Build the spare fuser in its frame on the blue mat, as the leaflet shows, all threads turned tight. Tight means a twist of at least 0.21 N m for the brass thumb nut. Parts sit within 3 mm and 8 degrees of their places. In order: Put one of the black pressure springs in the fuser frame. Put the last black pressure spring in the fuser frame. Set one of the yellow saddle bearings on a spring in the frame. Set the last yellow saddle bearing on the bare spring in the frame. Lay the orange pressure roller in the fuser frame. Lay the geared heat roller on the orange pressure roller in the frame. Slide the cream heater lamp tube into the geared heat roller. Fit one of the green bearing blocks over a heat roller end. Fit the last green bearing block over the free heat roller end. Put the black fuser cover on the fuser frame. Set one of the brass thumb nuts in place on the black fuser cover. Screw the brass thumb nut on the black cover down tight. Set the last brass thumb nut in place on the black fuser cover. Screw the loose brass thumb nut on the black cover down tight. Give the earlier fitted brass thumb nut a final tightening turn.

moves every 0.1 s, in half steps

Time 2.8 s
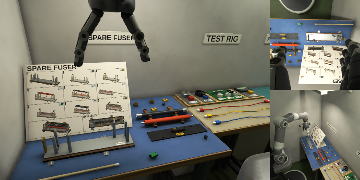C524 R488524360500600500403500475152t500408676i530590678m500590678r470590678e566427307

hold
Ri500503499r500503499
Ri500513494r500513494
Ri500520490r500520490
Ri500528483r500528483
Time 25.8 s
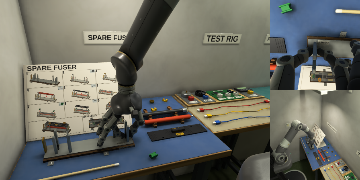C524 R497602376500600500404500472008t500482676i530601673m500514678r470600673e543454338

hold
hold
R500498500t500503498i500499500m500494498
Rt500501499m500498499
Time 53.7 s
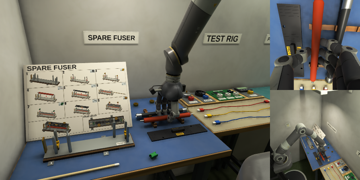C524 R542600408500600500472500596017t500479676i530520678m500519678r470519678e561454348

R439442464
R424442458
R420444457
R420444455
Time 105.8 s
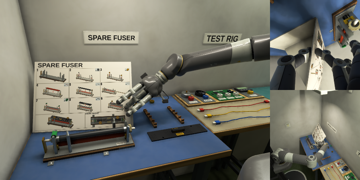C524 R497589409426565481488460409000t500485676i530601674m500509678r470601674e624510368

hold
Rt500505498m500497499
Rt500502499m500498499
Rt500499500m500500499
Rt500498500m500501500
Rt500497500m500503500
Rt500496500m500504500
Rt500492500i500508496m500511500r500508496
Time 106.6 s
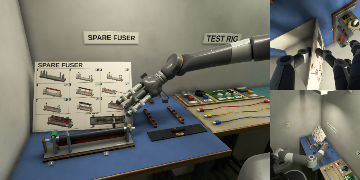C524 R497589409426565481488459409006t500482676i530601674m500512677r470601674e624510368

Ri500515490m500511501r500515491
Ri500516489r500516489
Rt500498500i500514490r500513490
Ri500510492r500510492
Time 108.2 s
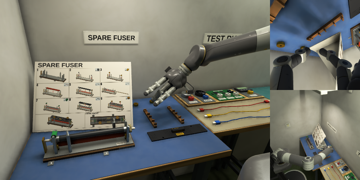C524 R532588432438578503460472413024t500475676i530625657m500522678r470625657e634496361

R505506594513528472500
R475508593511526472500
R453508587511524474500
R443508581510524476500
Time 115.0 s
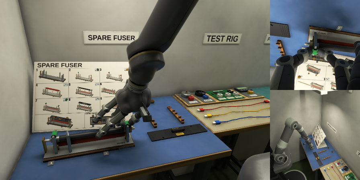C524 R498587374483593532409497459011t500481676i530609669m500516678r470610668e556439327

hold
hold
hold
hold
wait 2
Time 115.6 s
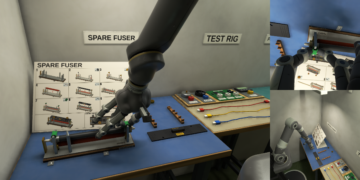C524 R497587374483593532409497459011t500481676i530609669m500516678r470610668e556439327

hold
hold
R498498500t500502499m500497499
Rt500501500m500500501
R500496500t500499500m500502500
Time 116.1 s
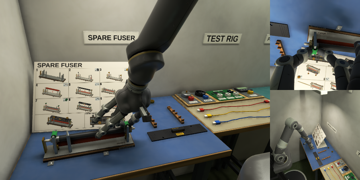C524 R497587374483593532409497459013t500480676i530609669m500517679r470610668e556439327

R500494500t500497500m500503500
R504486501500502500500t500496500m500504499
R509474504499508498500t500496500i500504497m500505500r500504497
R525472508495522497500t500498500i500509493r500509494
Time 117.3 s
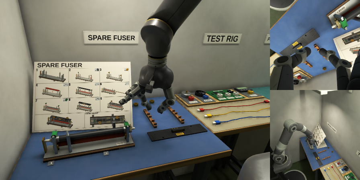C524 R524575383506598518408498540022t500476676i530622659m500522679r470624657e572435328

R512524503498508500500
R504518501
hold
R500500500500500500500
hold
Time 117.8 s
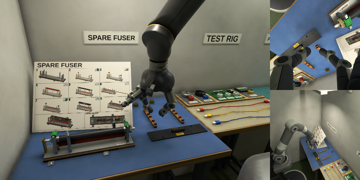C524 R524578383506598517409499541022t500476676i530623659m500522679r470624657e571436330

Rt500499500
Rt500490504i500498502m500510503r500496504
Rt500470507i500487509m500531506r500485511
Rt500446503i500476515m500549504r500474517
Rt500445498i500478514m500549499r500472516
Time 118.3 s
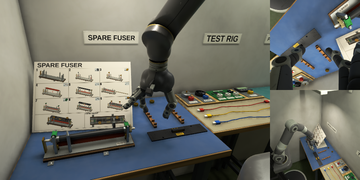C524 R524578383506598517409499541077t500451683i530610669m500551685r470610668e571436330

Rt500457493i500486507m500536494r500480510
Ri500490504m500523494
Rt500488496r500496502
hold
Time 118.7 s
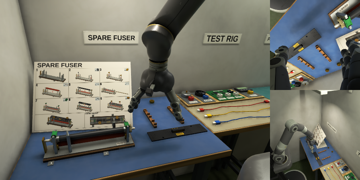C524 R524578383506598517409499541152t500411677i530593677m500587679r470591678e571436330

R502500500500502500500t500502499i500494500m500497499r500495500
R509504504498510500500t500511499i500487500m500488499r500488500
R523510508496520501500i500488500r500488500
R540520514493534504500t500509499i500489500m500489500r500489500
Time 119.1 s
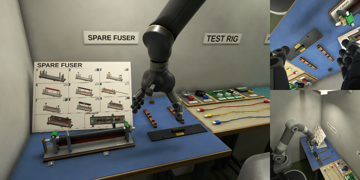C524 R527580384508599515412499548139t500417676i530580678m500579678r470580678e571437331

R556528522492548506500t500508500i500489500m500488500r500489500
R570534526489562510500t500507500i500489500m500488500r500489500
R578538528489568512500t500507500i500489500m500489500r500489500
R574536527491562510500t500507500i500489500m500488500r500489500
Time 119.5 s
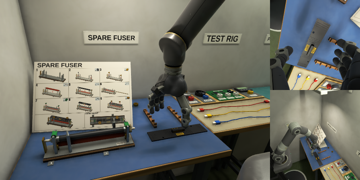C524 R541587389505600504442499582117t500426676i530567678m500566678r470566678e578441338

R563530522494552509500t500508500i500488500m500488500r500489500
R542520513496538507500t500508499i500488500m500488500r500489500
R527512509499522506500t500509499i500488500m500488500r500488500
R513506505500510502500t500510500i500488500m500488500r500488500
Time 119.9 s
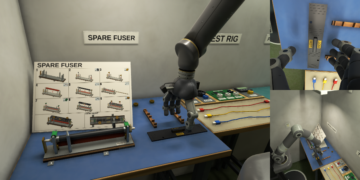C524 R551592393500600500470500595093t500435676i530552678m500551678r470553678e584444342

Rt500510500i500488500m500488500r500488500
R500500500t500511500i500488500m500488500r500488500
Rt500511500i500488500m500488500r500488500
Rt500511500i500488500m500488500r500488500
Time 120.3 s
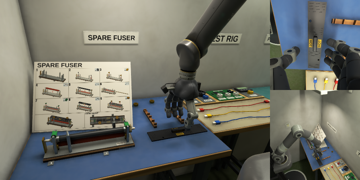C524 R552592393500600500471500596067t500446676i530538678m500537678r470538678e584444342

Rt500512500i500488500m500488500r500487500
Rt500512500i500489500m500495500r500489500
Rt500512500i500494500m500495500r500494500
Rt500512500i500496500m500496500r500496500
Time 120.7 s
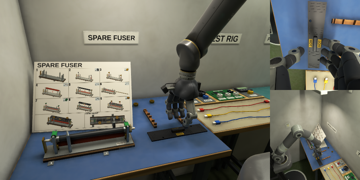C524 R552592393500600500470500596044t500459676i530525678m500527678r470525678e584444342

Rt500513500
Rt500505500m500499500
Rt500506498i500496499m500496499r500496499
Rt500504500i500500499m500499500r500500499
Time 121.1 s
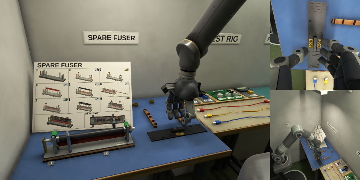C524 R552592393500600500470500596032t500469676i530523678m500524678r470523678e584444342

Rt500505499i500498499m500498499r500498499
Rt500510498i500496499m500496499r500496499
Rt500502500i500502500m500501500r500502500
Rt500500501i500503501r500503501
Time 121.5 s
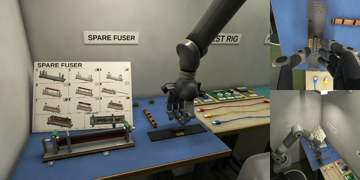C524 R552592393500600500470500596021t500477675i530520677m500520677r470520677e584444342

Rm500503501
R500502500
R500514500
R500528500
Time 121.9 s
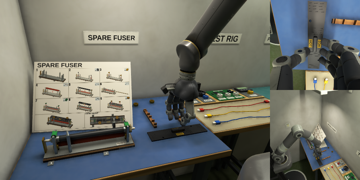C524 R552593393500600500470500596025t500474676i530524678m500523678r470524678e583445343

R500540500
R500544500t500504500i500496500m500496500r500495500
R502538500t500505500i500495500m500495500
R500528500t500505500i500495500m500495500r500494500
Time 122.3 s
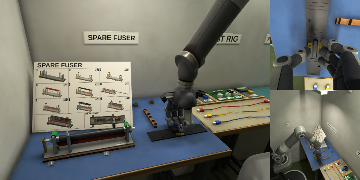C524 R552602393500600500470500596020t500477676i530521678m500520678r470520678e581450349

R500516500t500505500i500495500m500495500r500494500
R500506500t500505500i500495500m500495500r500495500
Rt500505500i500495500m500495500r500494500
Rt500501500i500495500m500494500r500499500
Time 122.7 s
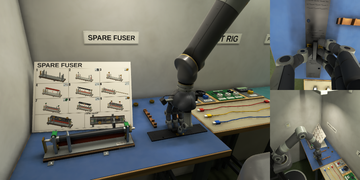C524 R552604393500600500470500596011t500481676i530515679m500515679r470515679e581451350

Rt500503499i500499499m500498499r500498499
R500502498t500506497i500497498m500497498r500496498
R500500498t500510496i500496498m500496498r500494498
R500482498t500510496i500495498m500495498
R498460500r500494498
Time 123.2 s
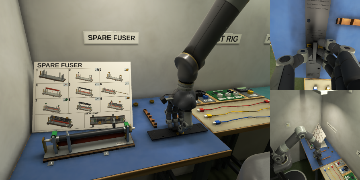C524 R552602393500600500470500596010t500482676i530515678m500515678r470514678e581450349

R490436498m500495498r500495498
R479422493e513460456
R458422487
R439428481
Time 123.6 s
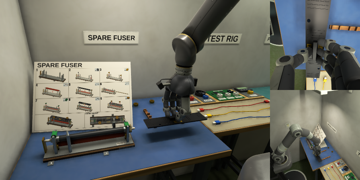C524 R545586391500600500470500596010t500482676i530515678m500515678r470514678e583442340

R419440476
R412450474
R408460473
R406468470500502500500
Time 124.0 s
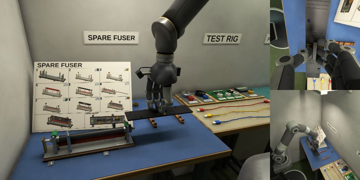C524 R526575385500600500471500596010t500482676i530515678m500515678r470514678e575438333

R403476469
R400484471
R400492471
R401498469
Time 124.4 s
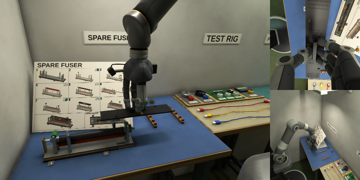C524 R503572378501600500471500596010t500482676i530515678m500515678r470514678e565439332

R401498469
R400498471
R400498471500500502500e450528510
R403500469
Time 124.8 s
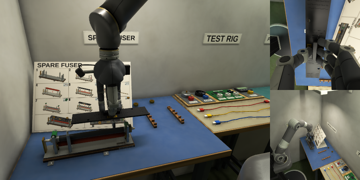C524 R481572371501600500471500596010t500482676i530515678m500515678r470514678e553444333

R412500474
R425502477
R452512486
R479522495
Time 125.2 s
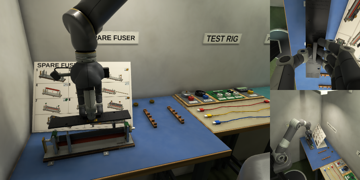C524 R467574367501600500471500596010t500482676i530515678m500515678r470514678e543450333

R496516499
hold
hold
hold
hold
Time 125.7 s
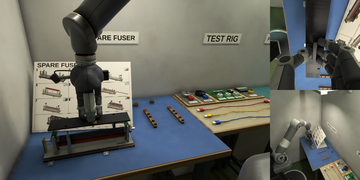C524 R467576367500600500471500596010t500482676i530515678m500515678r470514678e542451334

hold
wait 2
R502502500
R502508499500498500500
R502520499
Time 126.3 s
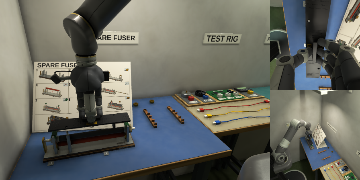C524 R467577367500600500471500596010t500482676i530515678m500515678r470514678e542452334

R500532500
R500534500
R500526500
R500512500
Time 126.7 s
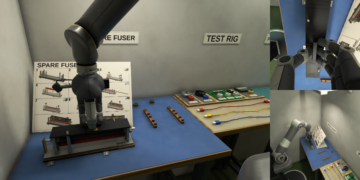C524 R467583367500600500470500596010t500482676i530515678m500515678r470514678e540454336

hold
hold
Rt500506498i500497499m500497499r500497499
Rt500501500i500499500m500499500r500499500
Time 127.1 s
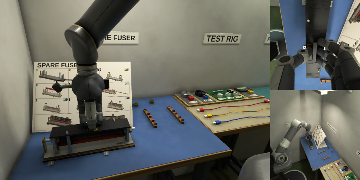C524 R467583367500600500470500596010t500482676i530515678m500515678r470515678e540455336

R500504500t500499500i500501500m500501500r500501500
R502500500t500497500i500503500m500503500r500503500
R504486501500498498500t500496500i500504500m500504500r500504500
R507470504500494498500t500494500i500506500m500506500r500507500
R518462511500484498500t500496500
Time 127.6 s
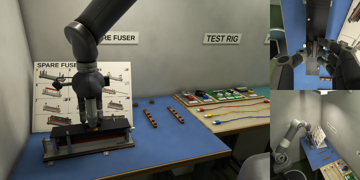C524 R468580367501600500468500595018t500478676i530520678m500519678r470519678e541453335

R534466521500472498500
R553486534503456497500
R566506539503444495500
R568514540504444493500
